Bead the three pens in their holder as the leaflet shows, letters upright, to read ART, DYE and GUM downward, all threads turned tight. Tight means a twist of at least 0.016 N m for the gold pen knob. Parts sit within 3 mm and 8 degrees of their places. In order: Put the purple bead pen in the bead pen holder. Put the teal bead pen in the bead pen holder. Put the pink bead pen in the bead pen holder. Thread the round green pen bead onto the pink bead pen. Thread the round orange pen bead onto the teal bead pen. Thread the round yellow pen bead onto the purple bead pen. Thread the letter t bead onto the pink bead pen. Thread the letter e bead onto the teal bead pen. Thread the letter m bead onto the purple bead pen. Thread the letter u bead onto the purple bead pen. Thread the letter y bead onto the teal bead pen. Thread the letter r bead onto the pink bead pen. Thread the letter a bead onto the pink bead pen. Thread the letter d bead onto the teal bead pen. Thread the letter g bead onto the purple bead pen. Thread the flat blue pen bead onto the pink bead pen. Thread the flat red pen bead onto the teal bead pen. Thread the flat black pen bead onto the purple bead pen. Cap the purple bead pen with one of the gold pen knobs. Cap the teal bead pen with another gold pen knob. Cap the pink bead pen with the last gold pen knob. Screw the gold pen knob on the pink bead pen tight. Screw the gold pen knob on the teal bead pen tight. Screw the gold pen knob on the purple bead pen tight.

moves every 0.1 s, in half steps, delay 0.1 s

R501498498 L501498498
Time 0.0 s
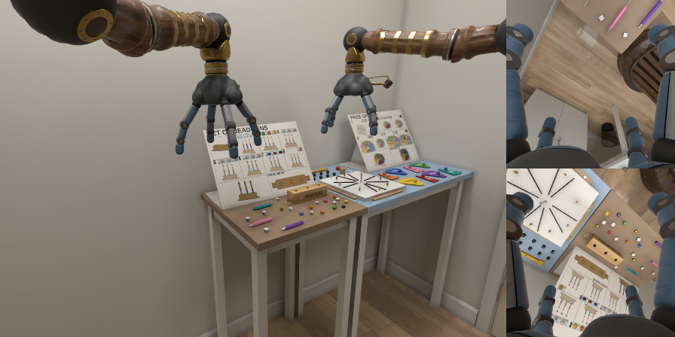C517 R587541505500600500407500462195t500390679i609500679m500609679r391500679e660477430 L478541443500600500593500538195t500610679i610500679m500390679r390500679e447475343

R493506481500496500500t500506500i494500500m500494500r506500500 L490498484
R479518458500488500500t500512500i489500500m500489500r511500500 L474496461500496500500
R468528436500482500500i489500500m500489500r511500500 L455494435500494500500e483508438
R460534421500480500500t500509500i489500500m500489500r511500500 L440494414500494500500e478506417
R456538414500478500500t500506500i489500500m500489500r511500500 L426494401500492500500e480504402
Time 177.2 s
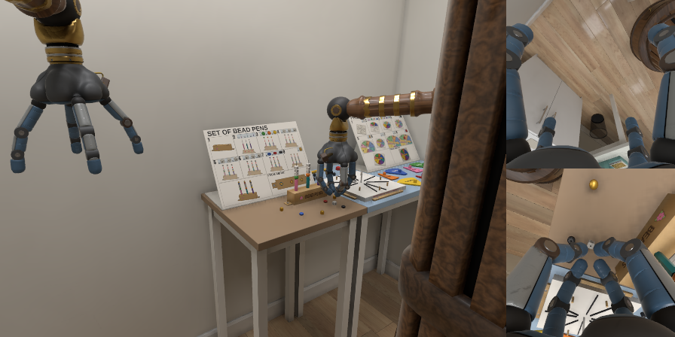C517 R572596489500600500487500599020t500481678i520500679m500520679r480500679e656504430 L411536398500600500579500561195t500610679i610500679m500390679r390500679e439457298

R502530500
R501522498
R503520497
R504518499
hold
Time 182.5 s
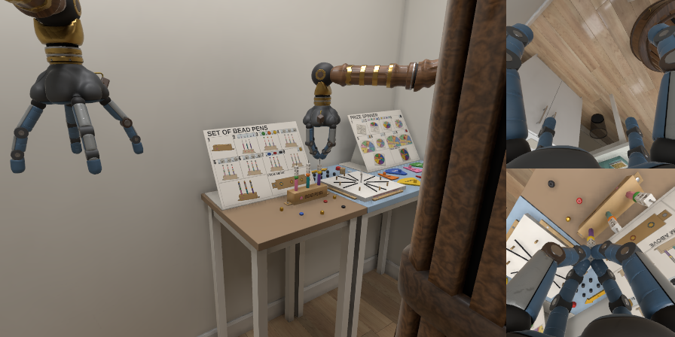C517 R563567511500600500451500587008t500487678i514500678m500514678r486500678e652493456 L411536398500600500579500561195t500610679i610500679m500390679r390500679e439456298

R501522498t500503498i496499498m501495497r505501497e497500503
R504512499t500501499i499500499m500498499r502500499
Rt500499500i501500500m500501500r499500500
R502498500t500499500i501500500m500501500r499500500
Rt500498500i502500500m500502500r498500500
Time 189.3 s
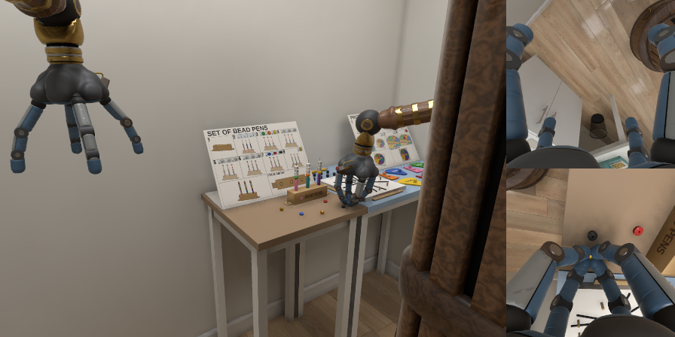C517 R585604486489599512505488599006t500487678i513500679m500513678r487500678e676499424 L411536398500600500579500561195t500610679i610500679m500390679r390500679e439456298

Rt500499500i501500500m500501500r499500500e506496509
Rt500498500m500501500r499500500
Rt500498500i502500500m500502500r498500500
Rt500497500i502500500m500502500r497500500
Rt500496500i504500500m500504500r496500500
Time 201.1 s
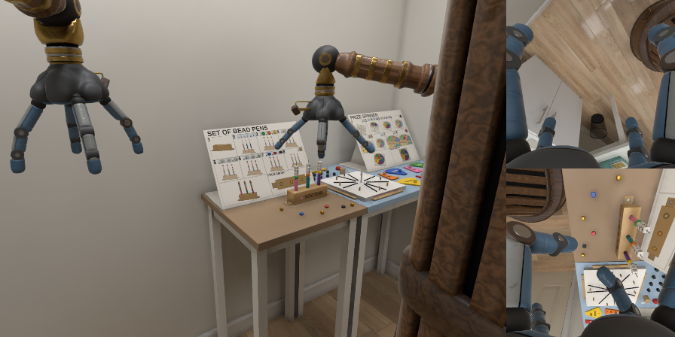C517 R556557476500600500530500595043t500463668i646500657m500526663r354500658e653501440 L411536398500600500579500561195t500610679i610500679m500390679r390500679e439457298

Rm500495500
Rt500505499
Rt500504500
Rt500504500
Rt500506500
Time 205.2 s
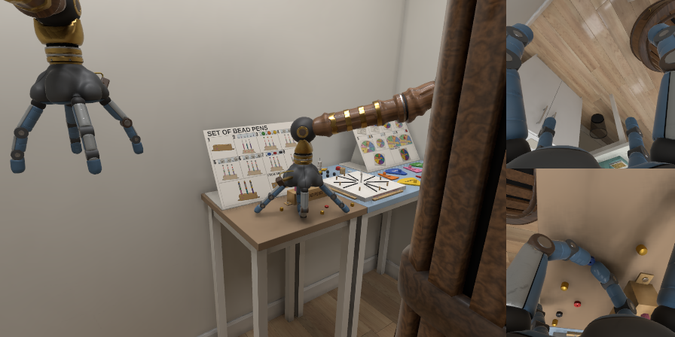C517 R539608469500600500504500600008t500486663i646500657m500514664r354500657e634503440 L411536398500600500579500561195t500610679i610500679m500390679r390500679e439456298

R504500499t500502498i495500504m500496496r504500503
Rt500502497i493500506r507500506
Rt500503498i493500506m500496498r508500506
Ri492500506r508500506
Ri492500506r508500506
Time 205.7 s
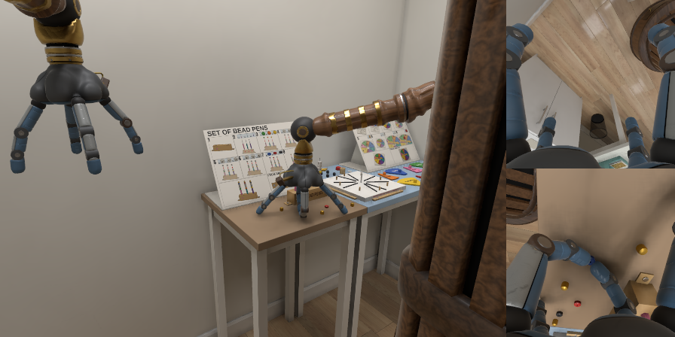C517 R539608469500600500504500600007t500486662i640500663m500513662r362500663e634503440 L411536398500600500579500561195t500610679i610500679m500390679r390500679e439456298

Ri493500505r507500505
R501496498i493500504r507500505
R502474500r508500505
R504448499i495500503
R504430499i497500502e519496510
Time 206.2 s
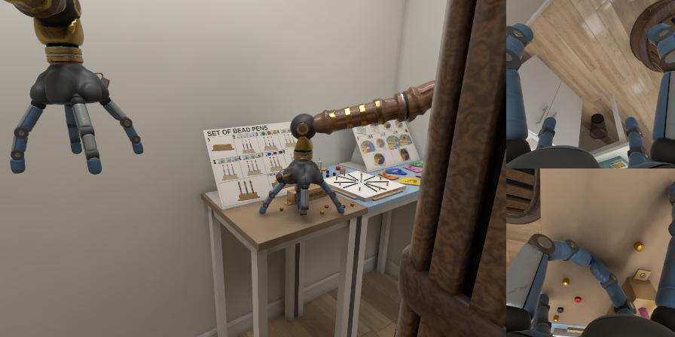C517 R539604469500600500504500600007t500486662i629500670m501513663r372500670e634503440 L411536398500600500579500561195t500610679i610500679m500390679r390500679e439456298

R502420500e516492517
R502416501500498500500e511490520
R502418508500496498500e508490523
R503420520500486498500e503484536
R501422531500476498500e502474551
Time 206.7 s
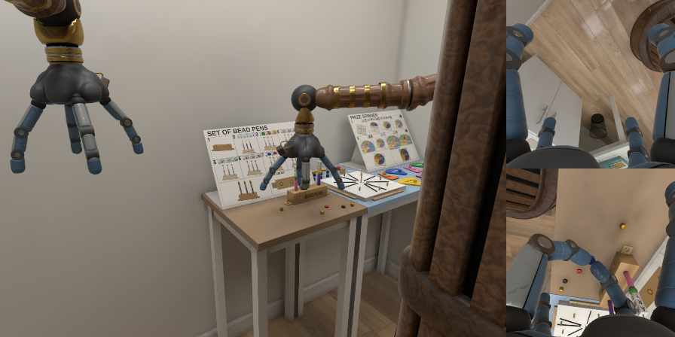C517 R539582471499600500501500600006t500486662i627500671m501513663r373500671e640502443 L411536398500600500579500561195t500610679i610500679m500390679r390500679e439457298

R502436541500470500500e498468560
R501452545500468500500
R501462547498466500500
R501468545498466500500
R501472547500466500500
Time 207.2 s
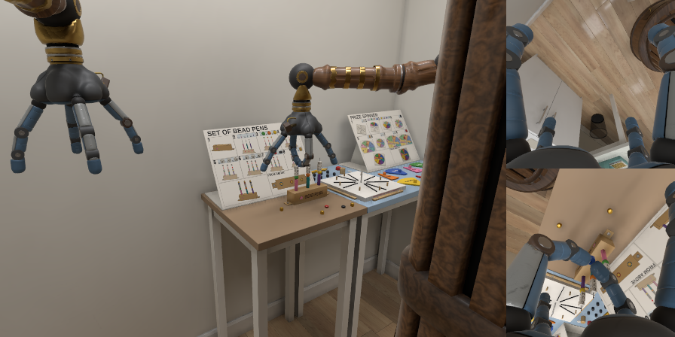C517 R539568482500600500472500596006t500487662i627500671m501513663r373500671e641494457 L411536398500600500579500561195t500610679i610500679m500390679r390500679e439457298

R503476547500466500500
R503476547500468500500
R503478545500470500500e493462547
R502494534500476500500
R501508522500484502500
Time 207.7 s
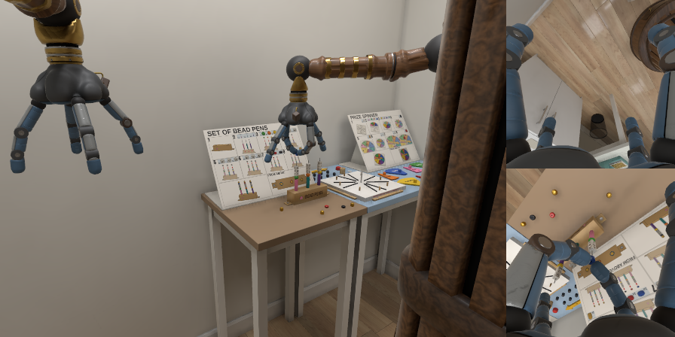C517 R539562495500600500444500583006t500487662i627500671m501513663r373500671e640484470 L411536398500600500579500561195t500610679i610500679m500390679r390500679e439456298

R502508510500492502500
hold
R504498499500500500500
hold
Rm499495497
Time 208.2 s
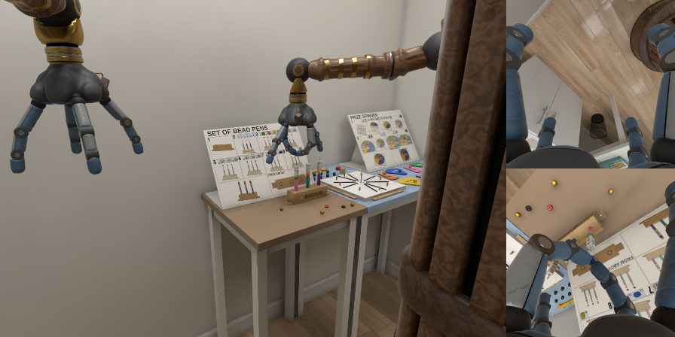C517 R539563497500600500439500580006t500487662i627500671m501513663r373500671e640483472 L411536398500600500579500561195t500610679i610500679m500390679r390500679e439456298

hold
hold
R501512498
R501522498
R503522497
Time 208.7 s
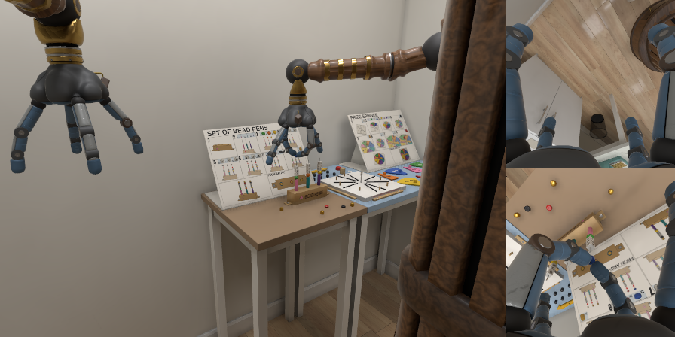C517 R538565497500600500439500580006t500486663i627500671m500513663r373500671e640483472 L411536398500600500579500561195t500610679i610500679m500390679r390500679e439456298

R504516499
R503514497
R501510498
R502506500
hold
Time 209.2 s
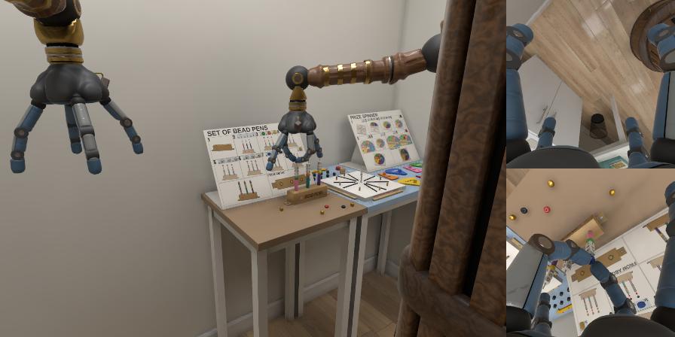C517 R538570497500600500439500580006t500486663i627500671m500513663r373500671e639484470 L411536398500600500579500561195t500610679i610500679m500390679r390500679e439456298

R503498497
hold
R504500499
R504510499
R502516500t500502499m499496497
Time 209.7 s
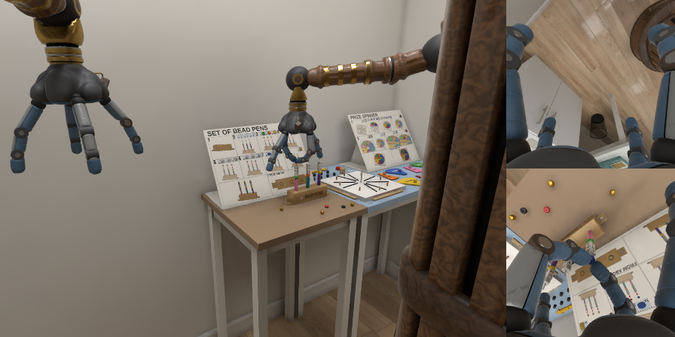C517 R539570497500600500440500580006t500486663i627500671m500513663r373500671e639484470 L411536398500600500579500561195t500610679i610500679m500390679r390500679e439456298

R502512500t500501500m500499499
Rt500499500m500501500
Rt500498500m500502500
Rm500503500
Rt500495500i506500496m500506500r494500496
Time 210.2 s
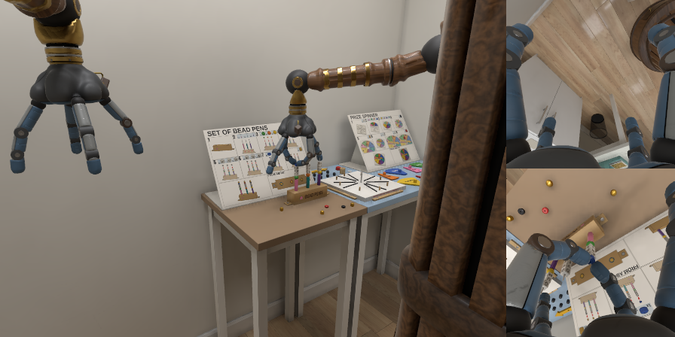C517 R539572497500600500439500580009t500485663i627500671m500513663r373500671e638485470 L411536398500600500579500561195t500610679i610500679m500390679r390500679e439456298

Rt500495500i512500492m500507500r487500492
Ri514500490m500505500r486500490
Ri512500491r488500491
Ri509500493r494500495
Rr497500497
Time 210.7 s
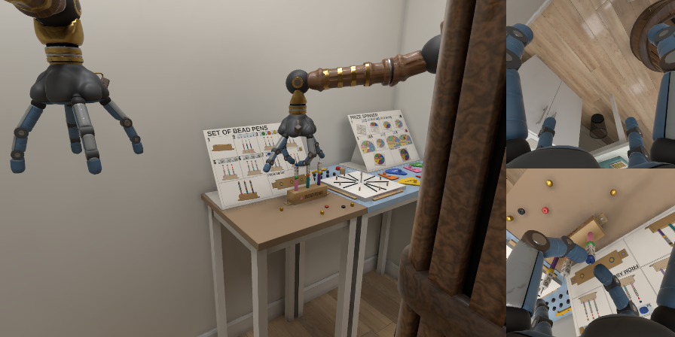C517 R539572497500600500439500580020t500480663i641500661m500520663r361500664e638485469 L411536398500600500579500561195t500610679i610500679m500390679r390500679e439456298

Rr495500496
Ri501500499r496500496
hold
hold
R503470497500498500500e503488514
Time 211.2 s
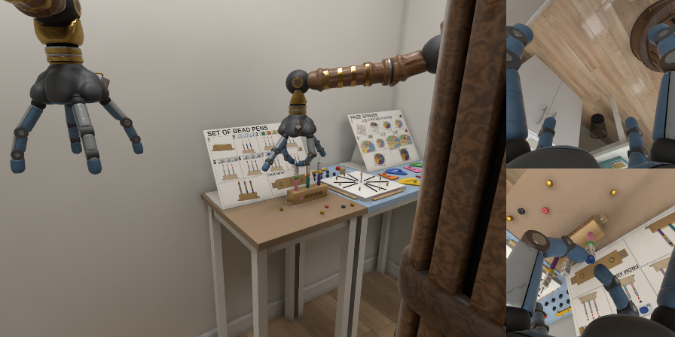C517 R539572497500600500439500580021t500480663i646500658m500520663r355500658e638485470 L411536398500600500579500561195t500610679i610500679m500390679r390500679e439456298

R511444493500496500500e514484517
R536456479500484500500e537488507
R561488464500470500500
R574514459500464500500
R576532457498464499500
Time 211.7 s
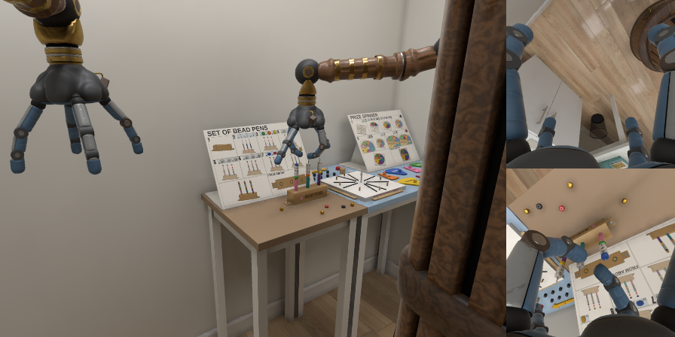C517 R547565492499600501428499569021t500480663i646500658m500520663r354500657e648483470 L411536398500600500579500561195t500610679i610500679m500390679r390500679e439456298

R572552458498466499500
R563570464498470499500e545496489
R545584474498478499500
R529590485500488498500
R514578490500494500500
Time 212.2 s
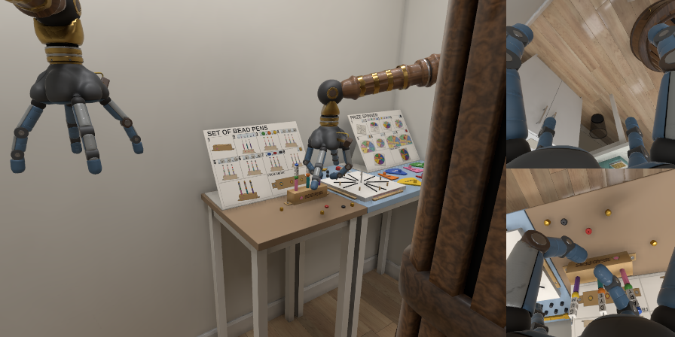C517 R563584483500600500412500547021t500480663i646500658m500520663r354500657e661483466 L411536398500600500579500561195t500610679i610500679m500390679r390500679e439457298

R505556497
R503530497
hold
hold
R502498500
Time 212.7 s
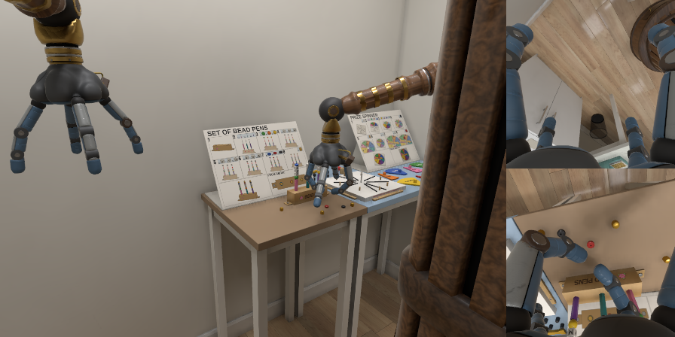C517 R564594483500600500411500546021t500480663i646500658m500520663r354500657e659486463 L411536398500600500579500561195t500610679i610500679m500390679r390500679e439457298

R502502500
R502524500
R502546500
R500548500500502500500
R502538500
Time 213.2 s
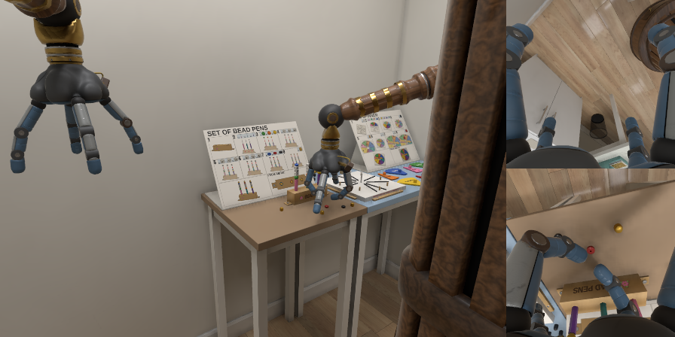C517 R564601483500600500411500546021t500480663i646500658m500520663r354500657e657488462 L411536398500600500579500561195t500610679i610500679m500390679r390500679e439457298

R504530499
R503524497
R502514500
hold
hold
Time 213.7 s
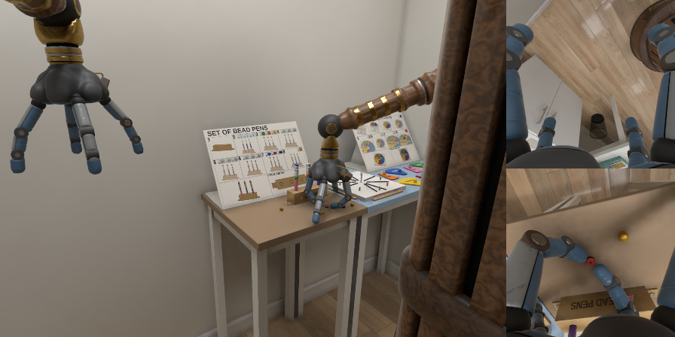C517 R564608483500600500411500546021t500480663i646500658m500520663r354500657e654490459 L411536398500600500579500561195t500610679i610500679m500390679r390500679e439457298

Rt500503500m500497500
Rt500505500m500495500
Rt500505500m500495500
Rt500505500m500495500
Rt500505500m500495500
Rt500505500m500495500
Rt500501499i499500501m500498498r501500501
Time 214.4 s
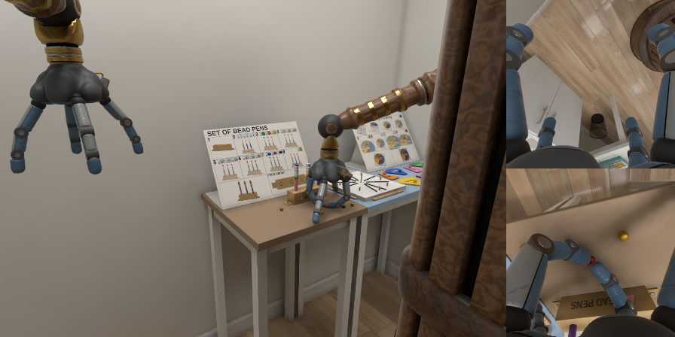C517 R564608483500600500411500546009t500486663i646500658m500515664r354500657e654490459 L411536398500600500579500561195t500610679i610500679m500390679r390500679e439457298

Rt500502497i494500505m500495495r506500505
Ri493500506r508500506
Rt500504498i492500506m500495497r508500506
Ri492500506m500495498r508500506
Ri492500506
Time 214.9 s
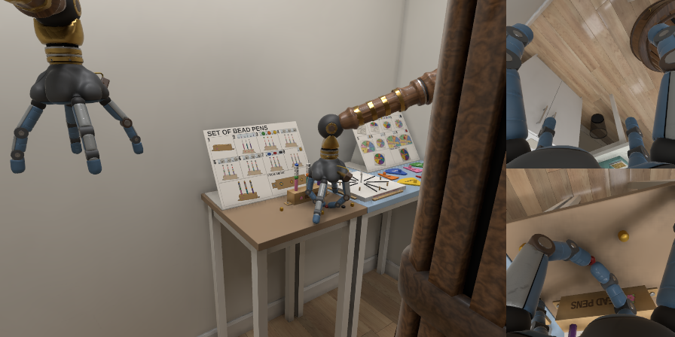C517 R564608483500600500411500546007t500487663i640500663m500513662r361500663e654490459 L411536398500600500579500561195t500610679i610500679m500390679r390500679e439457298

Ri492500505r506500504
R502496500i493500505r506500504
R502476500r506500504e507488513
R502450500i495500503r505500504
R504430499
